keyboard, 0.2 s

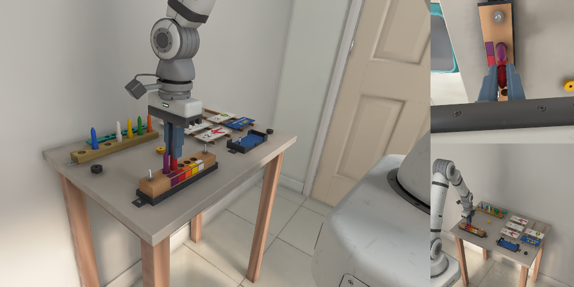R -73 245 494, -1 100 0, -79 -1 61, 11. Base. Camera 1090, 3 41 91, 100 -7 0

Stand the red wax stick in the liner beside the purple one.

> f14 x2
